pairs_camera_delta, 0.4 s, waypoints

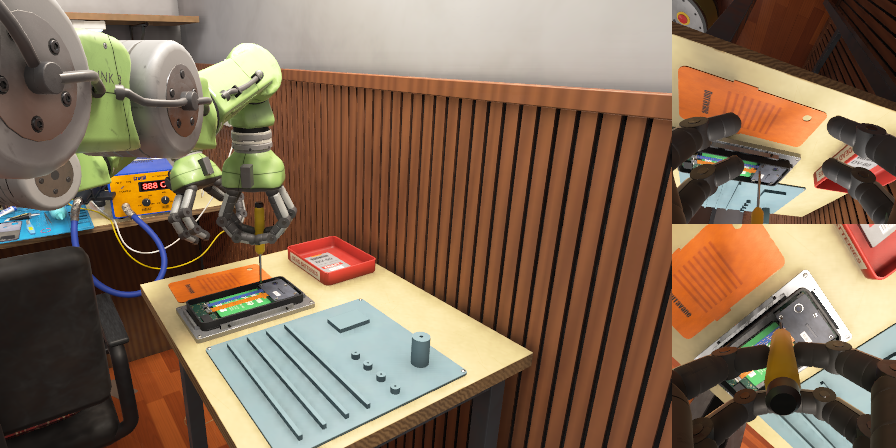R -125 28 787, 0 94 34, 100 2 -6, 11, tips 17 -14 130, 18 13 131, -18 6 130, -18 -6 130. L -223 16 922, 35 94 6, 60 -27 75, 60, tips 18 38 138, 18 -38 139, -18 -39 139, -18 38 139. Base. Camera 1218, 0 -94 -34

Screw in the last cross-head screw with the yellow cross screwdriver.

R: position x=+0 y=+0 z=+4 grip=-11 thumb thumb_x=+1 thumb_y=+9 thumb_z=-5 index index_x=+5 index_y=-14 index_z=-8 middle middle_x=+0 middle_y=-11 middle_z=-8 ring ring_x=+0 ring_y=+11 ring_z=-7 | L: position x=+0 y=+0 z=+0 grip=+1 thumb thumb_x=+0 thumb_y=+0 thumb_z=+0 index index_x=+0 index_y=+0 index_z=+0 middle middle_x=+0 middle_y=+0 middle_z=+0 ring ring_x=+0 ring_y=+0 ring_z=+0 | base forward=+0 left=+0 turn_left=+0.0
